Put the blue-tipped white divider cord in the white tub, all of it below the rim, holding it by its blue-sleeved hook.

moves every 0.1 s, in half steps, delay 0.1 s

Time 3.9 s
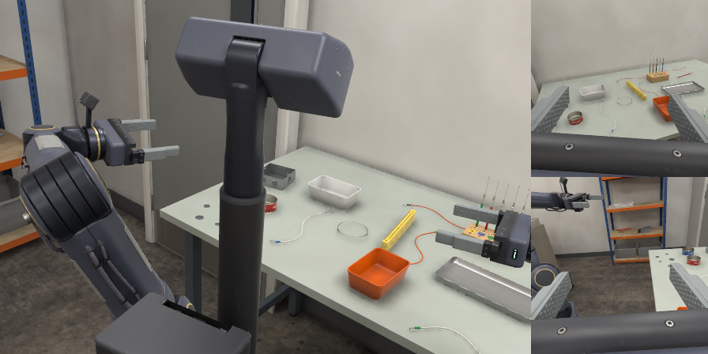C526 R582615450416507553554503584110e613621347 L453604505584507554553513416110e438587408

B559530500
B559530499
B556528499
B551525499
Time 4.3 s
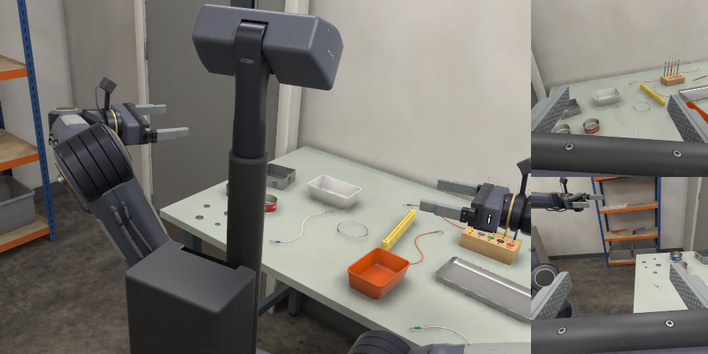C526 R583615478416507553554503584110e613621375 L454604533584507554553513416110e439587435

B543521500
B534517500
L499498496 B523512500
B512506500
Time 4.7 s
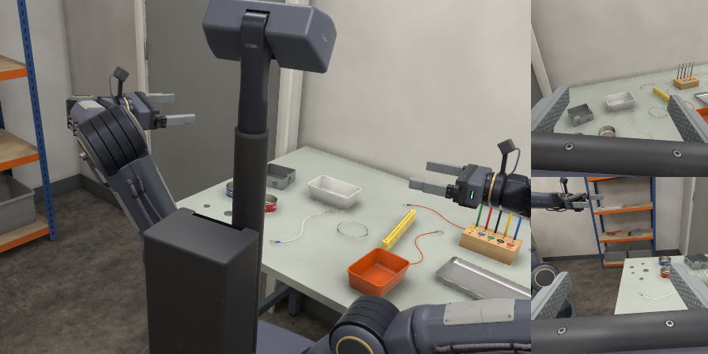C526 R584616497416507553554504584110e614621391 L455604552584507554552513416110e440587452

hold
hold
hold
hold
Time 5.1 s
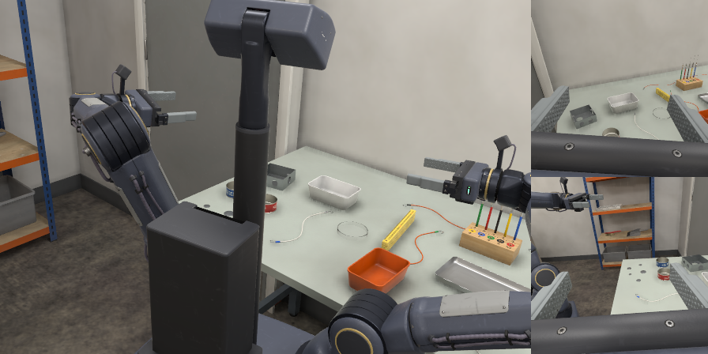C526 R584615498416507553554503584110e614621392 L455604553584507554553513416110e440587453

hold
hold
L510512499499502501500
L523526498495504507496
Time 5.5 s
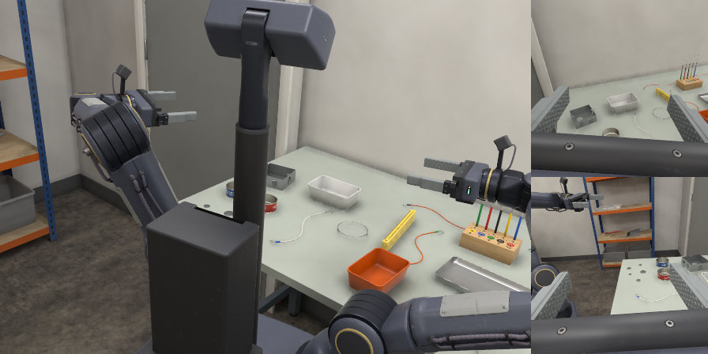C526 R584615498416507553554503584110e614621392 L456605553584508553552513416110e440587453

L543548499492506512500
L558566498491508517484
L569578499489508518500
L574586498488510519482
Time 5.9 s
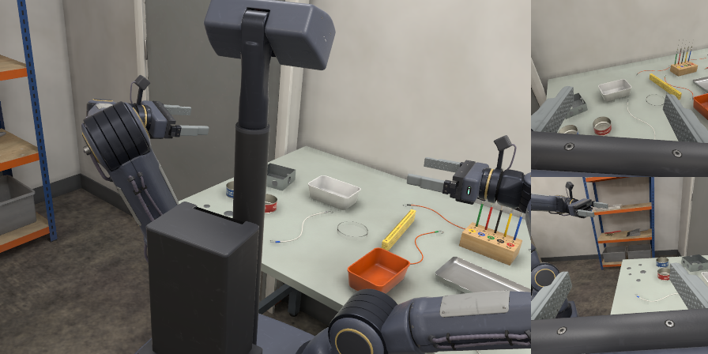C526 R584615498416507554554503584110e614621392 L467618553585520548546513412094e440586453

L574586498486510521500
L574586498486510521489
L574586498488510522500
L571584498488510522488
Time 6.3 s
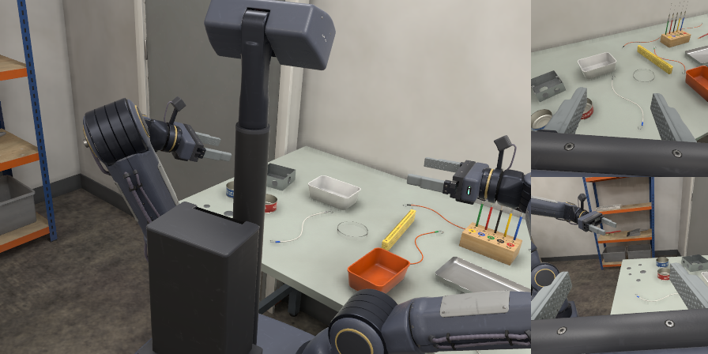C526 R584615498416507554554503584110e614621392 L483636553584537539538511408071e439585457

L569588499486510521500
L569588499488510519489
L568588500488510519500
L567590499486510521488
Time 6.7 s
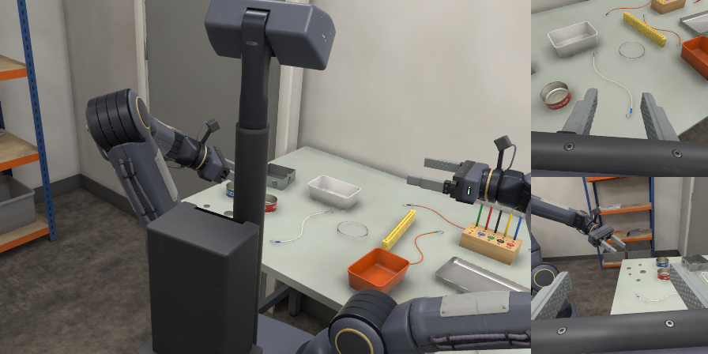C526 R584615498416507554554503584110e614621392 L499655553580552529529508405048e437584470

L564590499486510521500
L562592500488510519500
L558594501488508519500
L551594502489508518500
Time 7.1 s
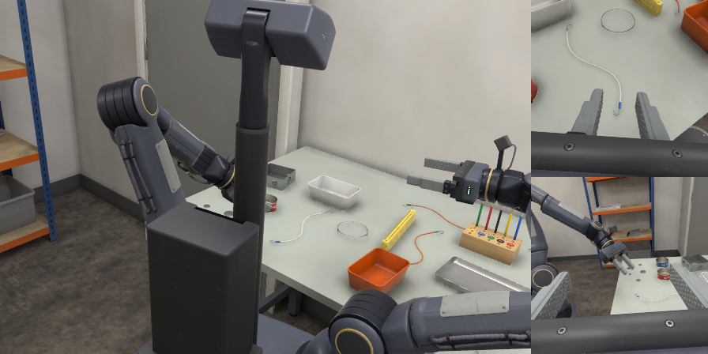C526 R584615499416507554554503584110e614621392 L512674552573566517521502402036e438584492

L541586500492506512500
L528568501497502506500
L516546499
L506526500
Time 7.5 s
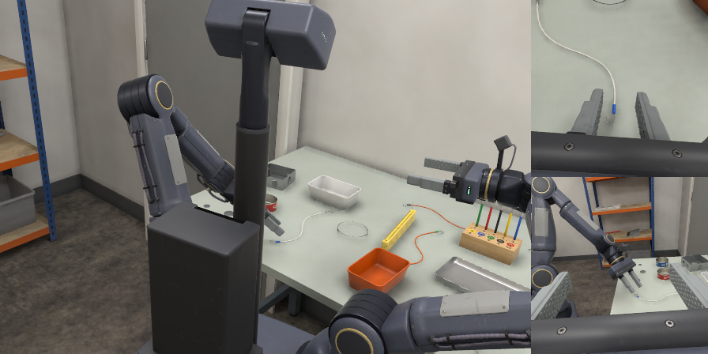C526 R584616499416507554554503584110e614621392 L519690553570571513518500402036e441589510

L500510500
hold
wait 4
L499496499
hold
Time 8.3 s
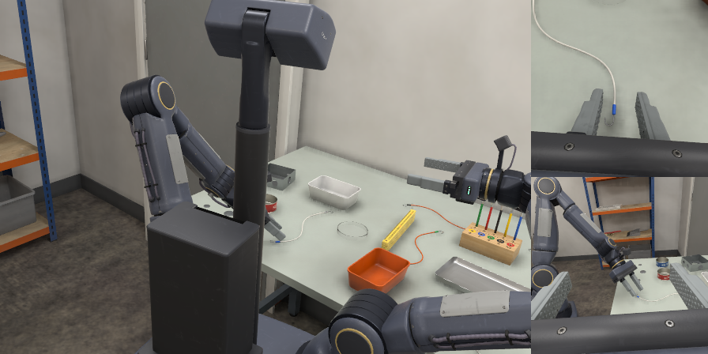C526 R584615499416507553554503584110e614621392 L519691553570570513519500402036e442589512

hold
hold
L497502500
L496506501
L494508503500498500496
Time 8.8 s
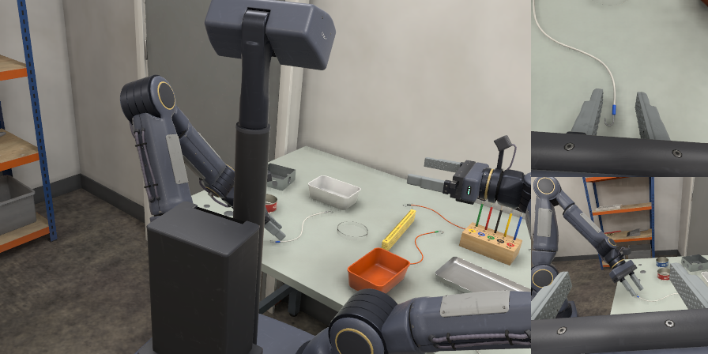C526 R584615499416507553554503584110e614621392 L519691553570570513519500402036e442589512

L496508504
L497508503501498501495
L497510503
L497510500500498500500
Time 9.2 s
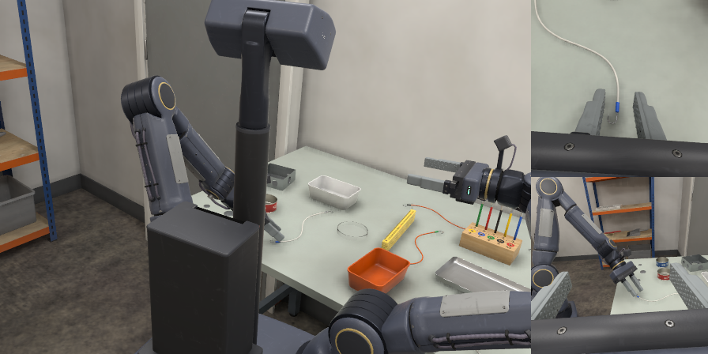C526 R584615499416507553554503584110e614621392 L519693554569571514520500402031e442590513

L499510499
L501508499
L501510499
L500510500
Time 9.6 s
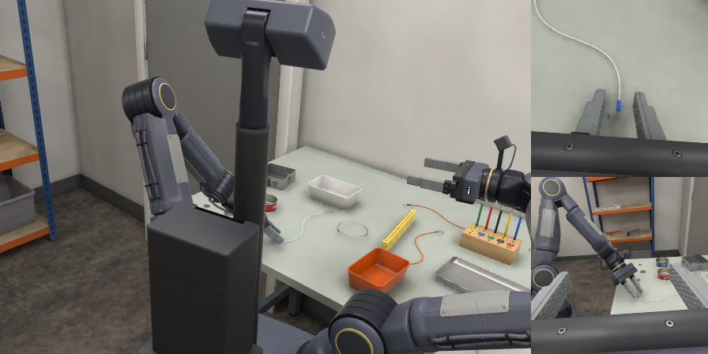C526 R584615499416507553554503584110e614621392 L519695554569571515521500402031e441592516

L500510500
L501508499
L501510499
L499498499
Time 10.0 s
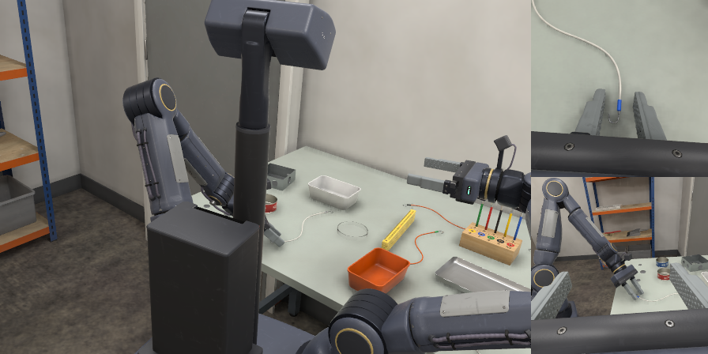C526 R584615498416507553554503584110e614621392 L519697554569571515521500402031e441593518

hold
hold
hold
hold
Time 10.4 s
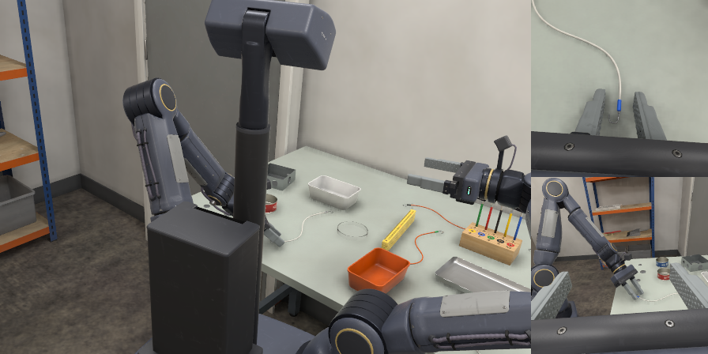C526 R584615499416507553554503584110e614621392 L519697554569571515521500402031e441593518

hold
L499498499500500500487
hold
L499500499
hold
L499500499500500500482
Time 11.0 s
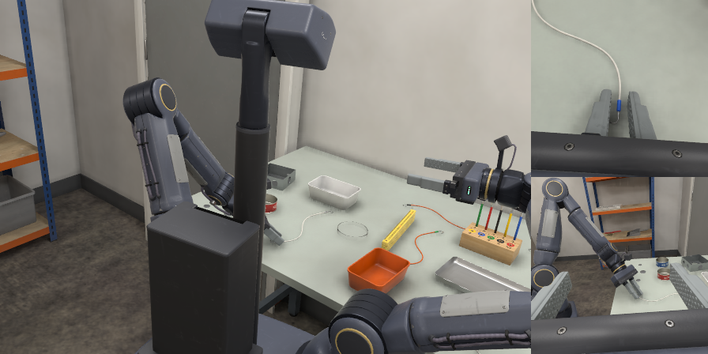C526 R584615499416507553554503584110e614621392 L519697554569571515521500402018e441593518

hold
hold
hold
hold
hold
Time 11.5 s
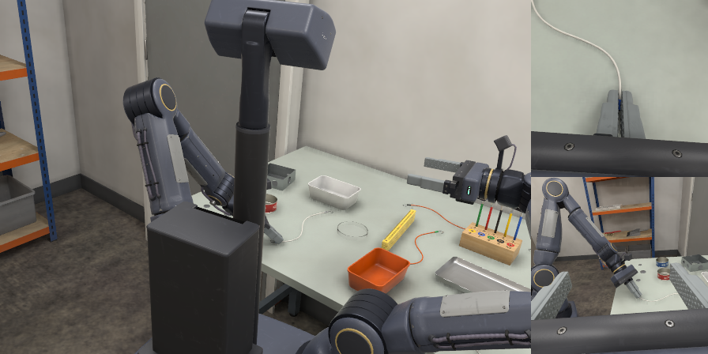C526 R584615499416507553554503584110e614621392 L519697554569571515521500402003e441593518

L501484504
L507466510501500499500
L513444520502498496500
L520432531
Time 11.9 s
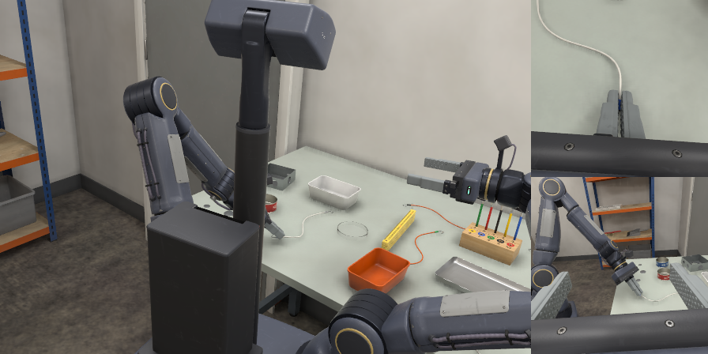C526 R584615499416507553554503584110e614621392 L521691556570570515521500402003e442590513

L528424542500498494500
L535420550502496493500
L538420557
L540420561502496496500
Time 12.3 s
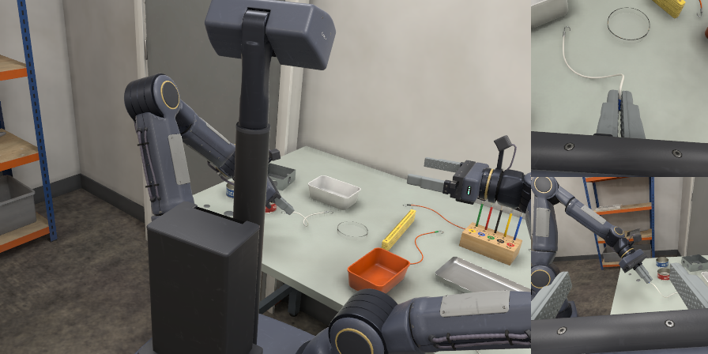C526 R584615499416507553554503584110e614621392 L528675567572568517523500403003e445588510

L541424563502494496500
L544426563502494493500
L545426564502494493500
L542424564503494494500
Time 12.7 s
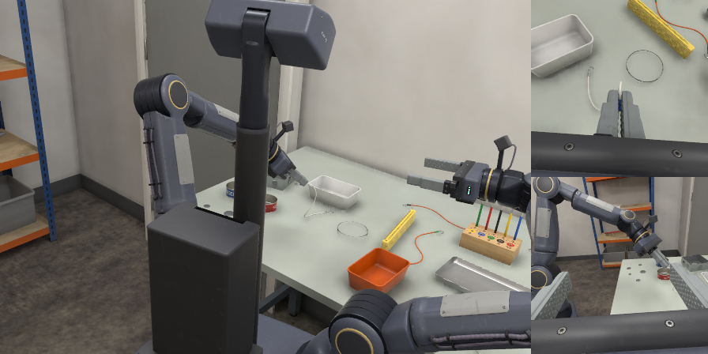C526 R584615499416507554554503584110e614621392 L538659580573565520527500404003e450588513

L538422560503494494500
L537418555503494494500
L535414550503494494500
L531410542503496494500
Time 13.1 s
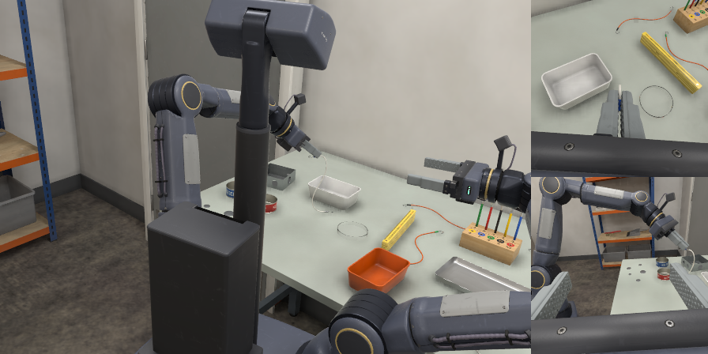C526 R584615499416507554554503584110e614621392 L545645591574563524530500405003e455589516

L528400537500496494500
L525396531500494494500
L524410527
L524426524501494499500
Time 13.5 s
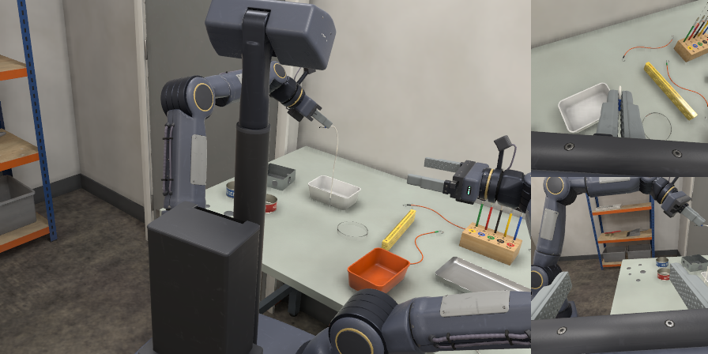C526 R584615498416507554554503584110e614621392 L552622599575560527533500406003e463590519

L526450522
L529466523501496499500
L530478527501496499500
L531484528500496500500
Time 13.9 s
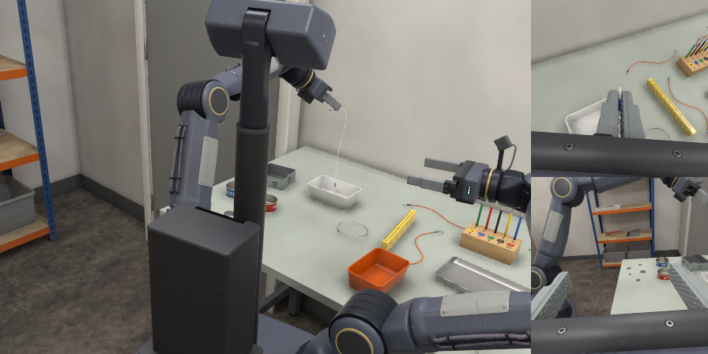C526 R584615499416507554554503584110e614621392 L558614604575560529536500407003e471593523

L531488531500496500500
L530494530501496499500
L526498525
L519498518
